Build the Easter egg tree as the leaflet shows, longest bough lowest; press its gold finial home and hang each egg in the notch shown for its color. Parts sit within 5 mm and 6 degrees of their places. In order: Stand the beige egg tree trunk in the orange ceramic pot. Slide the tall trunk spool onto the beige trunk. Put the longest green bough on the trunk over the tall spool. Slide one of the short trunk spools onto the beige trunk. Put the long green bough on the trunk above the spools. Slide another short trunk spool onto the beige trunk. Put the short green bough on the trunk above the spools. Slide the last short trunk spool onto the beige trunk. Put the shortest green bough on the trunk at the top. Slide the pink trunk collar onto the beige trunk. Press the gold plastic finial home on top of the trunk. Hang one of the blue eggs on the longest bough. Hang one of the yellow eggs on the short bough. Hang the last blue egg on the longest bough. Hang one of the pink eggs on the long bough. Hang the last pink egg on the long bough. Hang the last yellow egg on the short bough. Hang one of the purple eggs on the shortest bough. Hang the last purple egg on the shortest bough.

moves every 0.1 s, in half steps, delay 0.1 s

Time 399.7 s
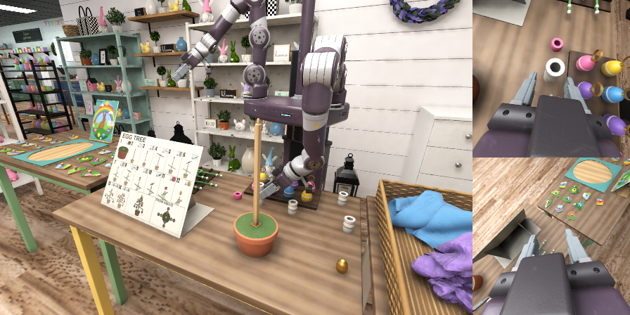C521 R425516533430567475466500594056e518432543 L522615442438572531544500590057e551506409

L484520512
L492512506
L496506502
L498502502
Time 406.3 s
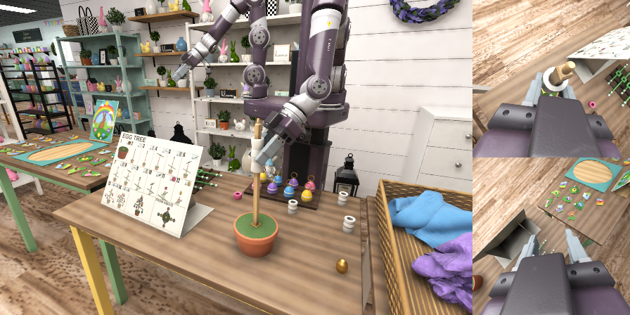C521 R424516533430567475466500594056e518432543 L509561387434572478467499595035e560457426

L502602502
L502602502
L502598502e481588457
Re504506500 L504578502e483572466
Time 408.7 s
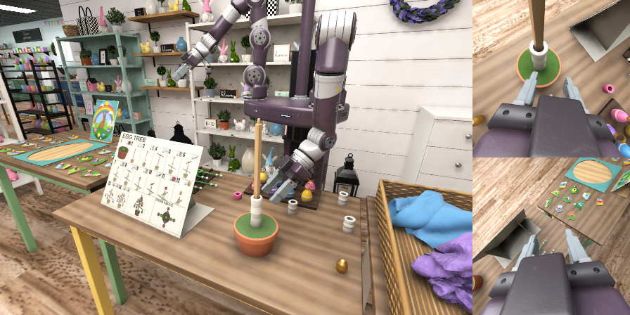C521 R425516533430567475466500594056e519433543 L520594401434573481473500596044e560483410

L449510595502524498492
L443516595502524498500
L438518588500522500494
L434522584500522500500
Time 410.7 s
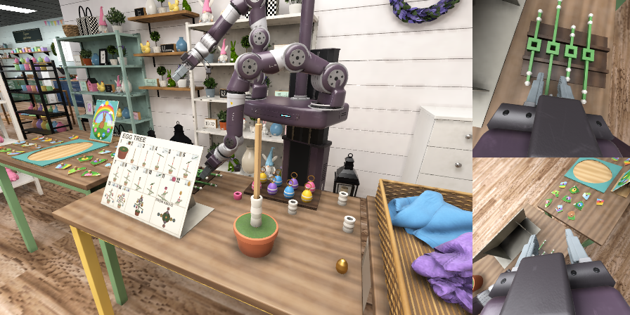C521 R424516533430567475466500594056e519433543 L460614480441577526541500591030e508502467

hold
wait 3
L504498498
hold
L502498498
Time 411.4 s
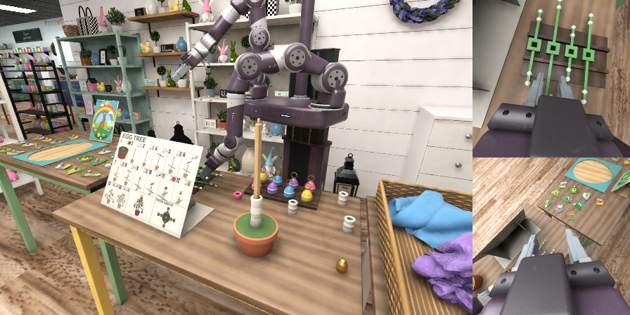C521 R424516533430567475466500594056e519433543 L460614480441577526541500591030e508502467

hold
hold
hold
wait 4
L490508504
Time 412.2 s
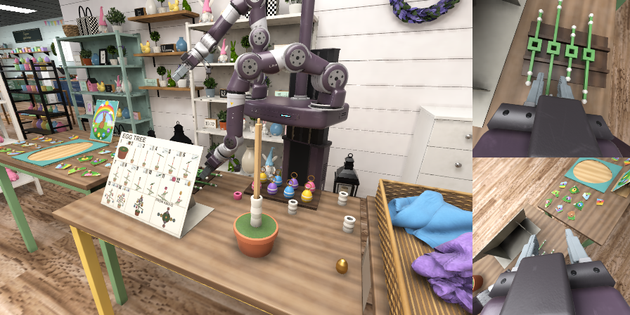C521 R424516533430567475466500594056e519433543 L460614480441577526541500591030e508502466

L476518509500498500500
L468528513
L468532513500498502500
L476528509
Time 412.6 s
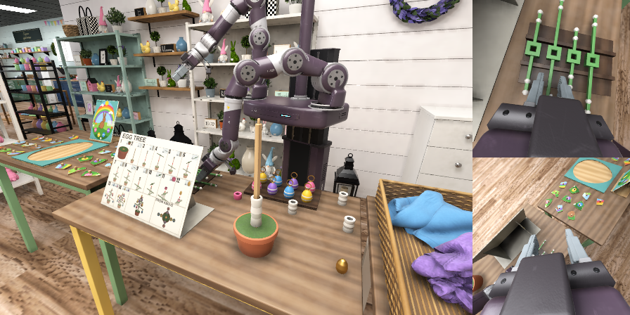C521 R424516533430567475466500594056e519433543 L454619482441577526540500592030e507507468

L486518506
L492510504
L496504502
L500502502
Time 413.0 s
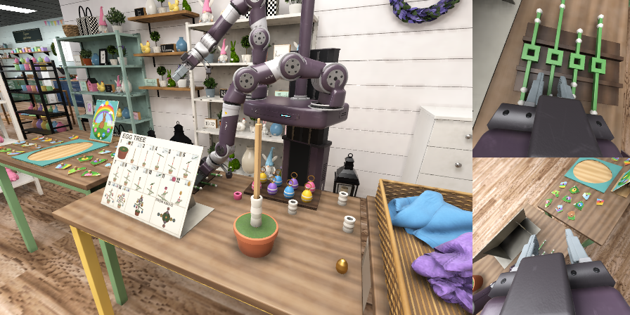C521 R424516533430567475466500594056e519433543 L450624484441576525540500592030e506513470

hold
hold
L502498498500500500470
hold
L502498500
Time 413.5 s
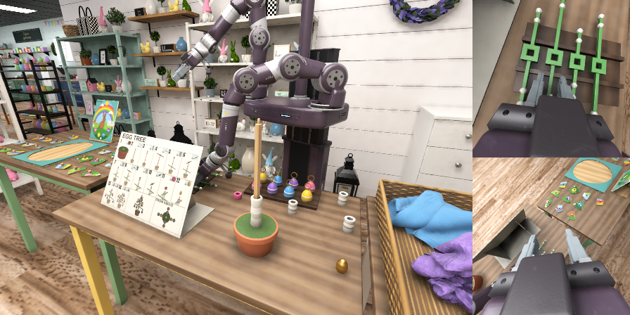C521 R424516533430567475466500594056e519433543 L450624484441577525540500592019e506514470

hold
L502494500
L502478500
L502456498
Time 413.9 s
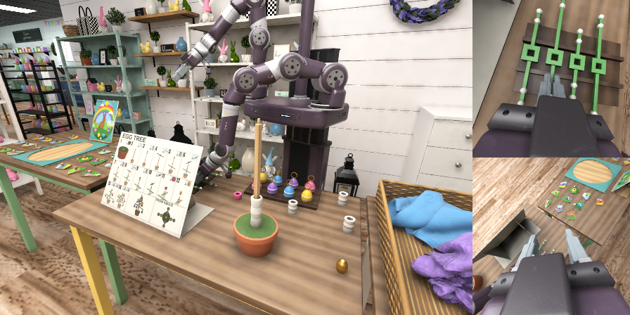C521 R424516533430567475466500594056e519433543 L450623484441577525540500592007e506514470

L506434492
L515418480500502500500
L523414465500504500500
L529418453502506500500
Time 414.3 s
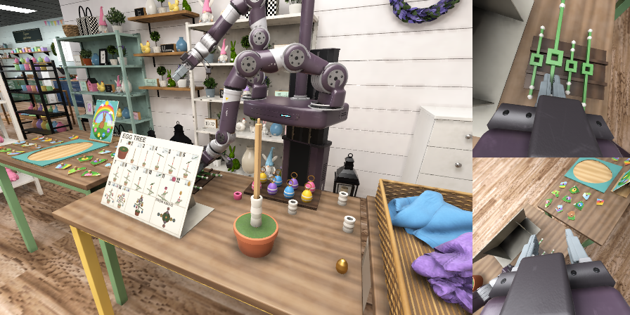C521 R424516533430567475466500594056e519433543 L452608481441576525540501592007e508500469

L534422443502506500500
L536424439500506500500
L538426439500506500500
L540426437502506500500
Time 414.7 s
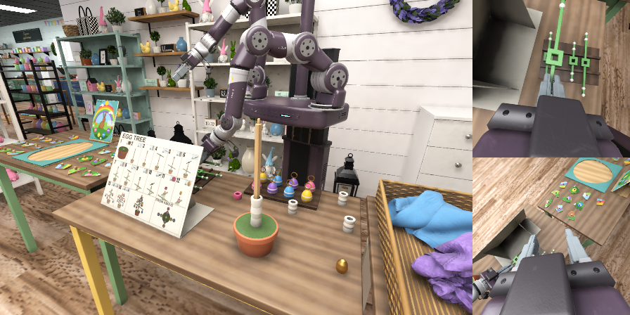C521 R424516533430567475466500594056e519433543 L459591468442576528544501590007e514483458

L540428437502506500500
L542426435500508500500
L542428437500508498500
L542428437500506498500
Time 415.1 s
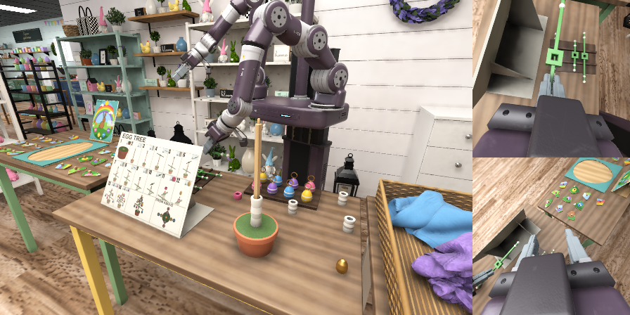C521 R424516533430567475466500594056e519433543 L468575453443576531548501587007e525469448

L542428437500506500500
L540426437500506500500
L540426437502506500500
L542426437
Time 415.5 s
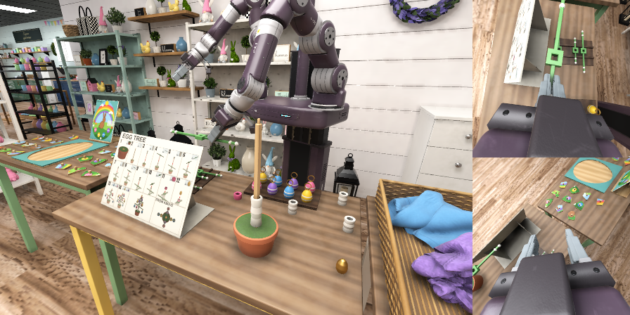C521 R424516533430567475466500594056e519433543 L476558439444576533552501585007e537458442

L540428439500504498500
L540426437500506498500
L540428437500506498500
L540428435500506498500
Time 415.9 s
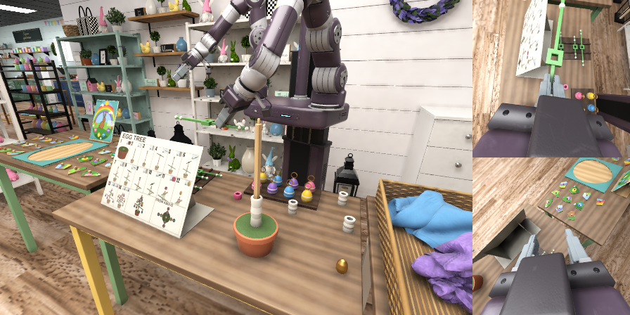C521 R424516533430567475466500594056e519433543 L485542425446576535555500584007e549450440

L540430433500506500500
L542432431500506500500
L544440427500506500500
L544450425500508500500
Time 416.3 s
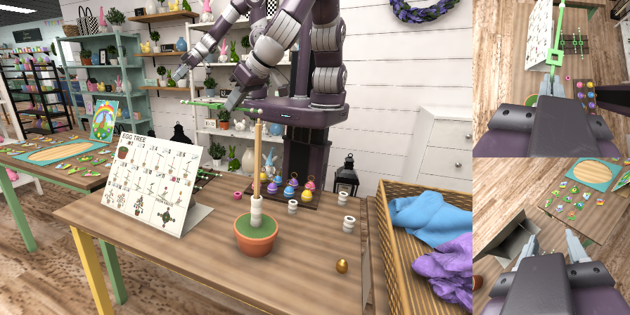C521 R424516533430567475466500594056e519433543 L494527410448577537559500581007e557447438

L546464423500508500500
L544482425500508498500
L540504433500508500500
L536518443500508500500
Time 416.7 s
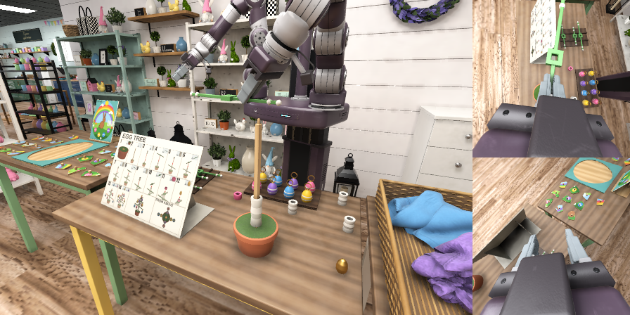C521 R424516533430567475466500594056e519433543 L503521394451577541564500577007e560451429

L527518461500506500500
L517514476500504500500
L508508488
hold
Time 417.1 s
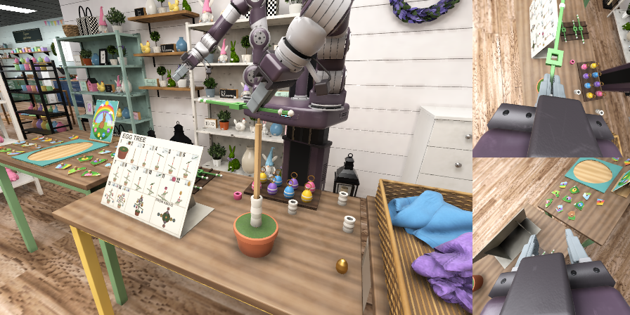C521 R425516533430567475466500594056e519433543 L508525385452577543567500574007e561458421

hold
hold
L502498502
hold
L502498504
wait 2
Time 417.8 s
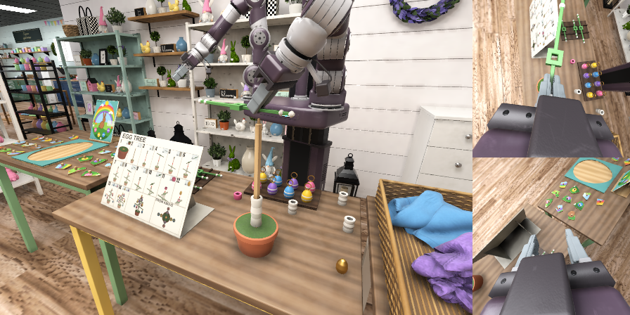C521 R424516533430567475466500594056e519433543 L508525385452577543567500574007e561458420

hold
hold
hold
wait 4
L516502496
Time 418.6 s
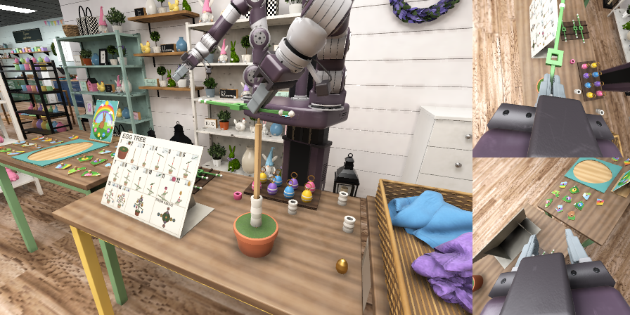C521 R425516533430567475466500594056e519433543 L508525386452577543567500574007e561458420

L534506489
L546508483
L549510481
L538512485
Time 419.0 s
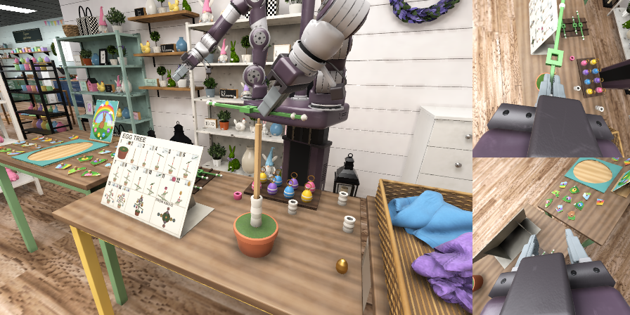C521 R424516533430567475466500594056e519433543 L516527382452577543567500574007e564459419

L524516491
L512520498
L504524502
L502524502
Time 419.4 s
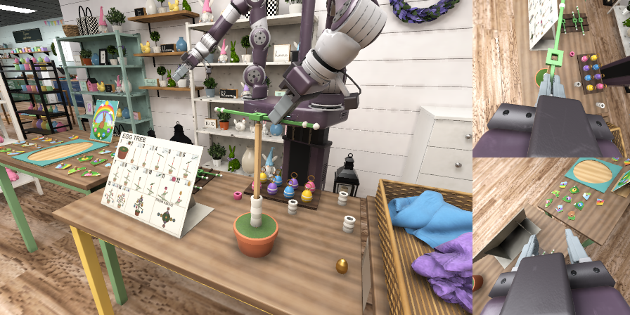C521 R425516533430567475466500594056e519433543 L520531380452577543567500574007e566461416

L502520502
L502510502
hold
hold
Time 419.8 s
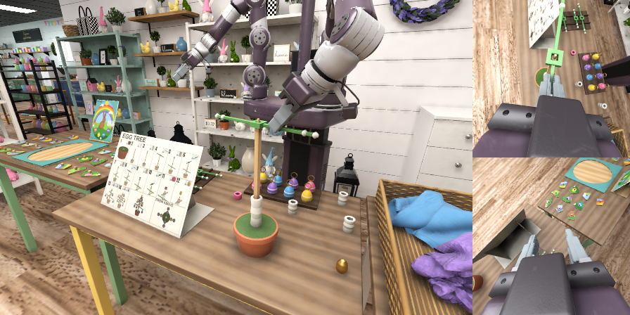C521 R425516533430567475466500594056e519433543 L520535380452577543567500574007e566462415

hold
hold
L500520502
L500544502
L500570502
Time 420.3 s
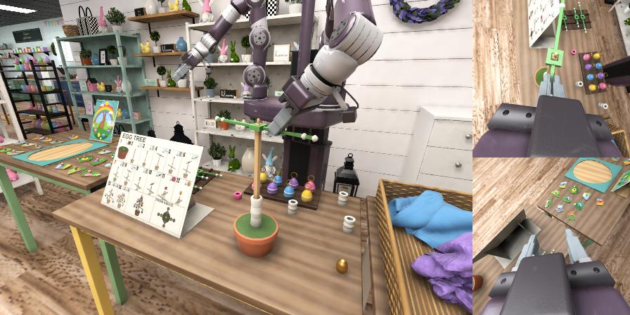C521 R425516533430567475466500594056e519433543 L520539380452577543567500574007e566463415

L500592502
L500600502
L502602502
L502602502
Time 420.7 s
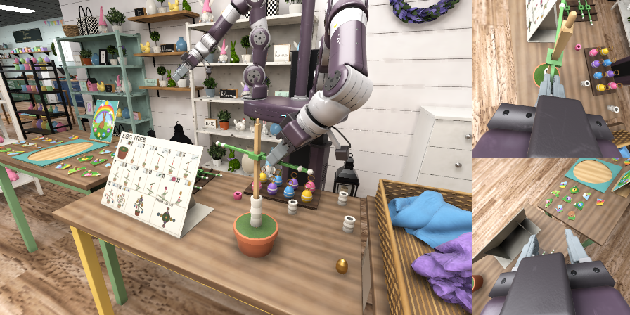C521 R424516533430567475466500594056e519433543 L520559380452576544567499574007e564473409

L502596500
L502582502
L500562502
L500542502
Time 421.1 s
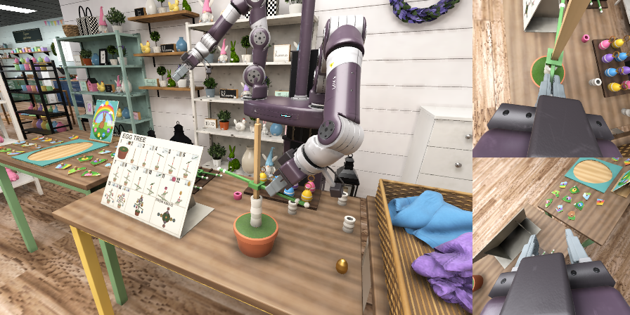C521 R425516533430567475466500594056e519433543 L520579380452576544567499574007e562486403

L500528502
L500516502
L500508500500500502523
hold
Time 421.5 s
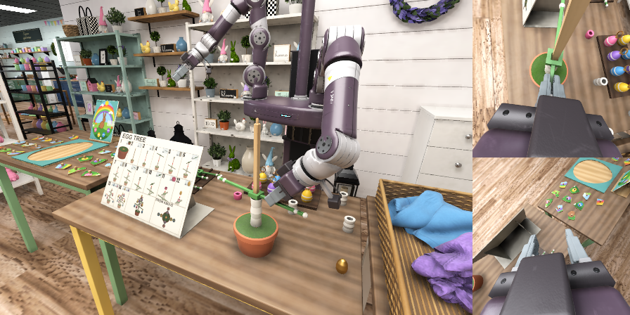C521 R425516533430567475466500594056e519433543 L520585380452577543567500574007e562492401

L502498502
hold
hold
hold
L510482492
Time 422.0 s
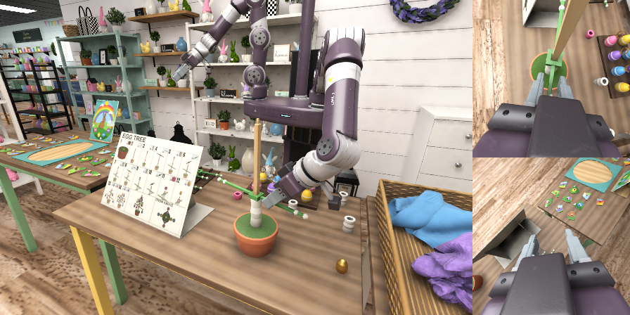C521 R425516533430567475466500594056e519433543 L520585380452576543567500574030e562492401

L520466485
L528460483500498500500
L530464487500492500500
L528474497500486500500
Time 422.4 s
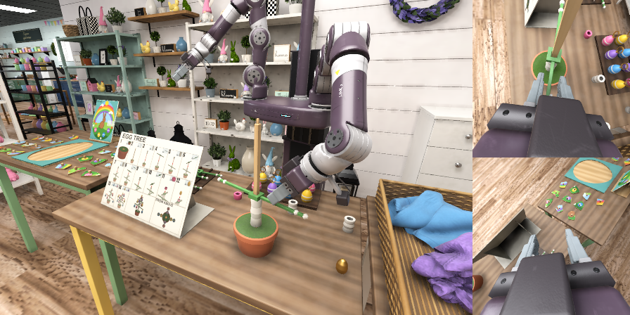C521 R425516533430567475466500594056e519433543 L524580377451576543566500575030e565489401

L526482507500480500503
L528488513500472502500
L532492517502466502505
L536494517502464502500
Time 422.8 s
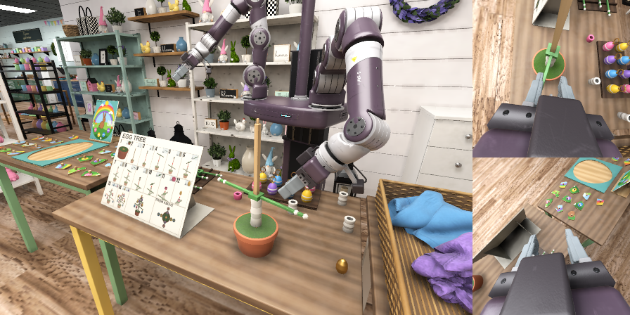C521 R425516533430567475466500594056e519433543 L530576377445576534553501585033e571481403

L538498519500464500506
L535504521502464500500
L535508521502464502506e530480507
L537514521500464502500e532486505
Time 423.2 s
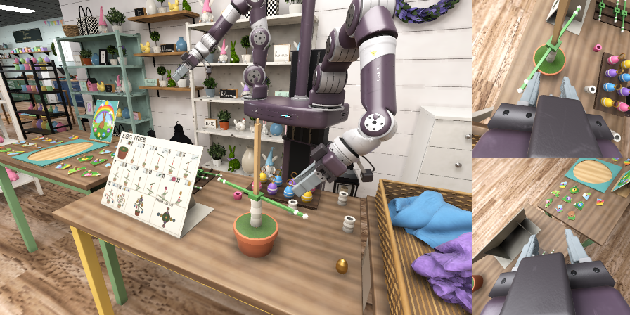C521 R425516533430567475466500594056e519433543 L538576381436575518527500596043e578474407

L537518521500464500505e530494507
L537522523500464500500e528500507
L537522525500464500503e530506503
L537526525500464500500e530510501
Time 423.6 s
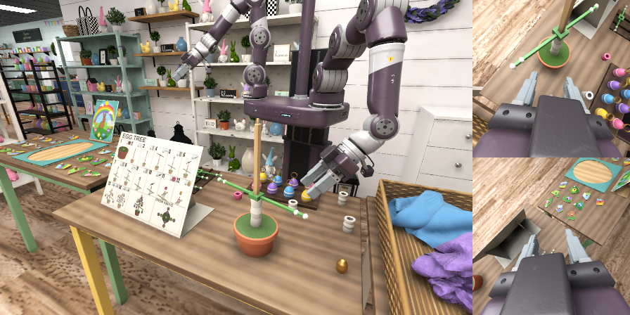C521 R425516533430567475466500594056e518433543 L546580385432574499499500600054e585472408

L537528525500464500500e530518501
L537530525500464502500e532522501
L537530523500464500500e532526499
L539530523500464500500
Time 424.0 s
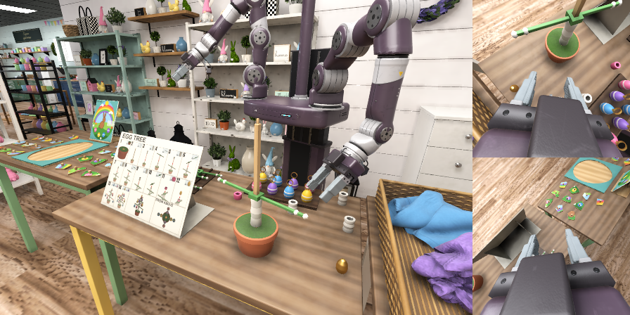C521 R425516533430567475466500594056e519433543 L554587390434573480471500596057e592476408

L539528525500464500500
L539528525500462500500
L537526525500464500500
L539526525500464500500
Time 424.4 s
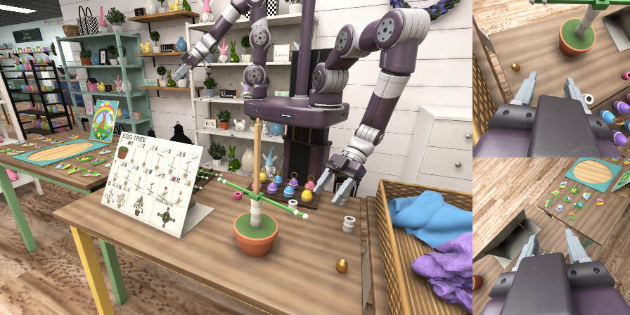C521 R425516533430567475466500594056e519433543 L563594395442573463446500584057e600483408

L539526525500462500500
L539526525498462500500
L539526525498464498500
L539528525500464500500
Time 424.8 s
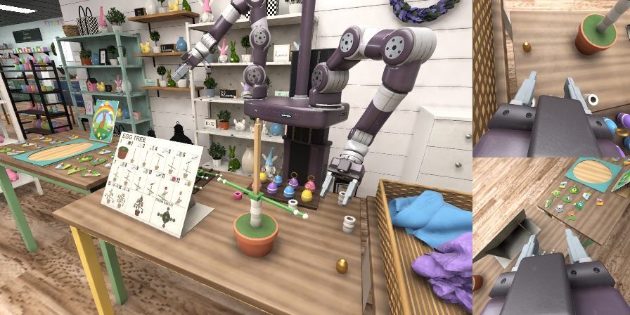C521 R425516533430567475466500594056e519433543 L572600401454572448424500565057e607493409

L541528525500462500500
L541528527500462500500
L539528527498464500500
L535526525498468500500
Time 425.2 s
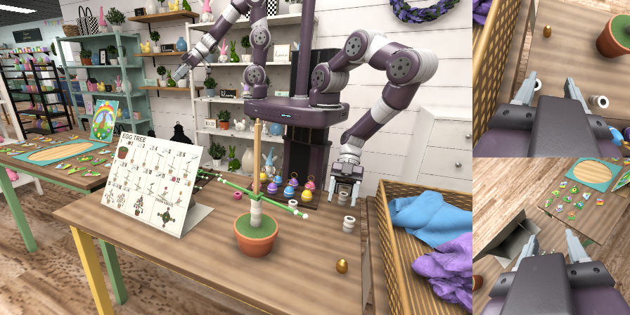C521 R425516533430567475466500594056e519433543 L582606407471572437409500542057e614505413

L529522521500472500500
L522516517500480500500
L512510510500486498500
L506504504
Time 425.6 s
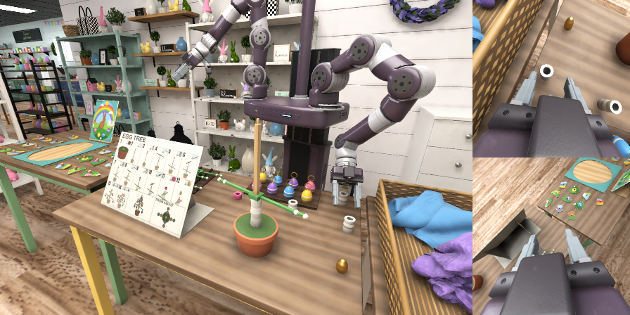C521 R425515533430567475466500594056e519433543 L589611411484572432403500522057e619515417

hold
L500498500
hold
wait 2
L498500500
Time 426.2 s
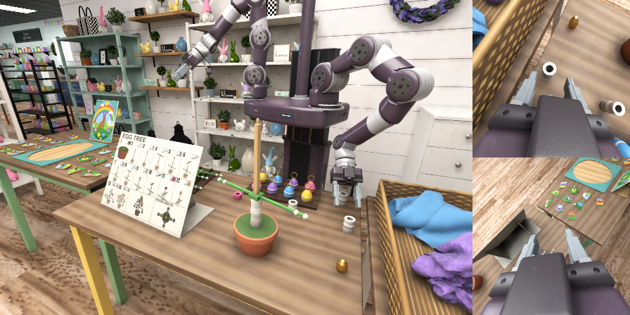C521 R425515533430567475466500594056e519433543 L590612412487572432402500519057e618516416

L496500498
hold
L500498500
hold
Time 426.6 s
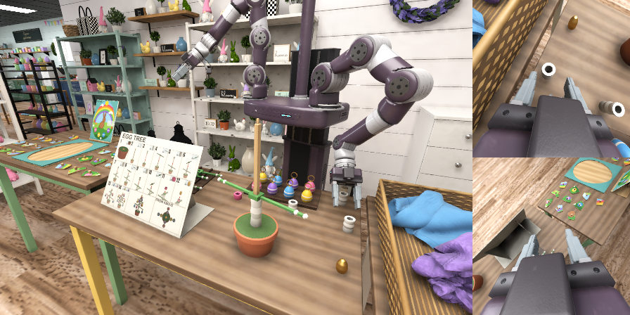C521 R425516533430567475466500594056e519433543 L589612412487572432402500519057e617516416

hold
hold
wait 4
L500512490
L503528478
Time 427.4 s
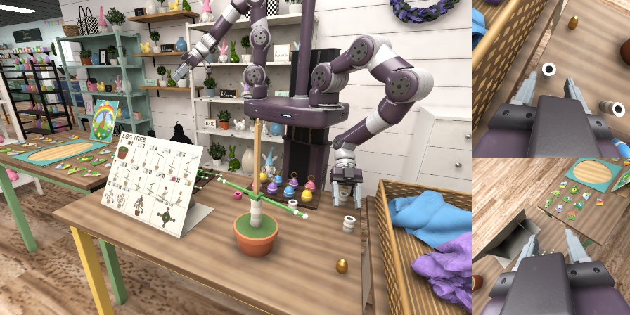C521 R425515533430567475466500594056e519433543 L589612411487572432402500519057e617516416

L501538468
L497540464
L497530472
L496518482
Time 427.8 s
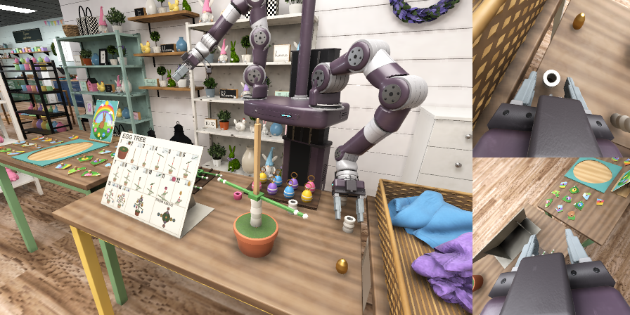C521 R425515533430567475466500594056e519433543 L589621404487572432402500519057e611520412

L498510490
L498506494
hold
L500500500
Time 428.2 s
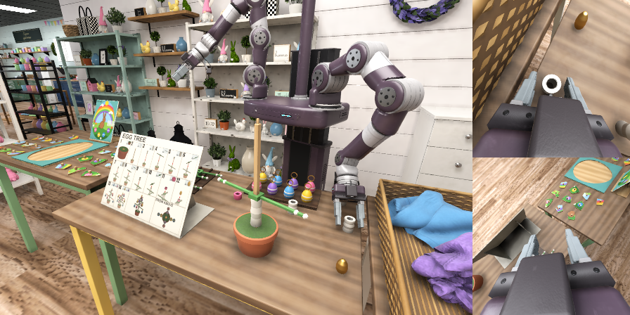C521 R425516533430567475466500594056e519433543 L589623401487572432402500519057e608522411

hold
L500500502500500500460
L500498502500500500460
L500498502500500500460
L500498500500500500490
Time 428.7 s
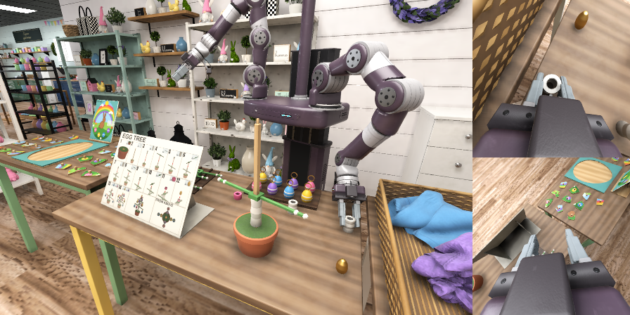C521 R425515533430567475466500594056e519433543 L589623402487572432402500519031e608522411

L498488500500500500490
L498468502500500500490
L496440500500502500500
L488416494498506500500
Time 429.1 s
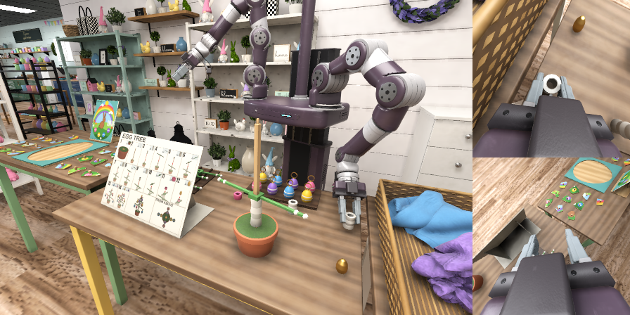C521 R425515533430567475466500594056e519433543 L589619402487572432402500519031e608519410

L474404489498512502500e480404489
L458404483498518502500
L447408479498524502500
L443410476498528502500
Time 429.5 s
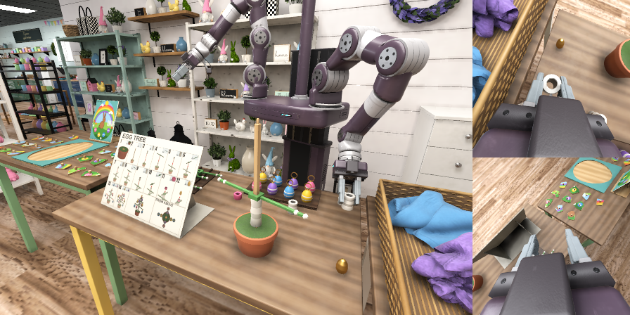C521 R425515533430567475466500594056e518433543 L582598399480572434404500529031e603498409

L441408476500528502500
L439410476500528502500
L437412478500528502500
L437412480500528504500e460398571
